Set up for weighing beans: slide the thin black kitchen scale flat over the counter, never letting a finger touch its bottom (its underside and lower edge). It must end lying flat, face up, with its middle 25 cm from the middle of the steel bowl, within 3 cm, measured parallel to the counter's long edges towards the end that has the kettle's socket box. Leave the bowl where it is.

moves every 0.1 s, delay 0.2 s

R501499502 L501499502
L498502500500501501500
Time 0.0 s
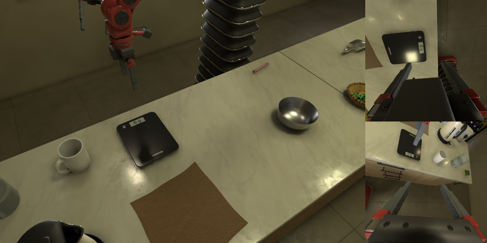C549 R419622464500573432421458455080e430602548 L455642417500600500448500586080e497566444

Re500500499 L494508497499503503500e498515497
Re500500499 L489517491499506506500e498523495
L483527486498509509500
L479536481498511512500
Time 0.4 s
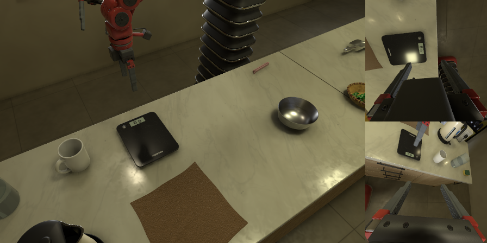C549 R420622465500573432421458455080e430602548 L455643417499600500450499586080e497567444

L474542478497514514500
L473545475496515516500
L471548476495516517500
L472548476493515518500
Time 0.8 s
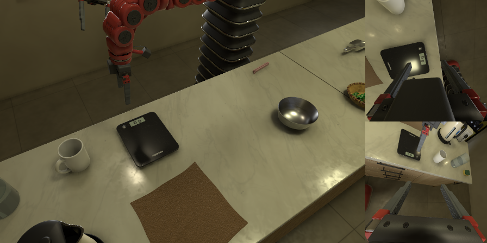C549 R420622465500573432421458455080e430602548 L448654411487599500460495592080e497575441

L474547477492515518500
L478545480492513517500
R500498502 L482540483492512516500
L487533489493509513500
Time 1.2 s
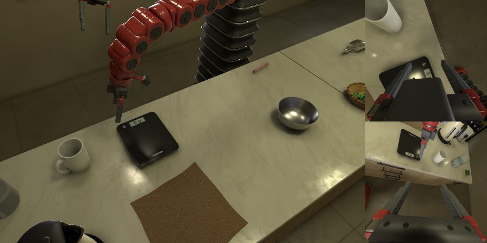C549 R420622464500573432421458455080e430602548 L440668403470595498476495597080e496588438

L491525493494507510500
L495515496495504507500
L498507498
L499502501498501502500
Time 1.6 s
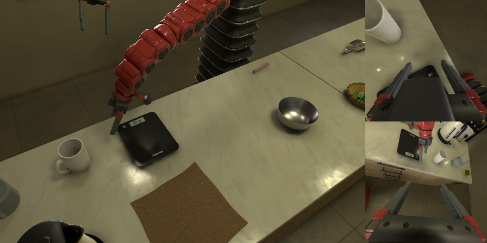C549 R419622464500573432421458455080e430602548 L436679399458591496486498599080e498602438

hold
hold
hold
hold
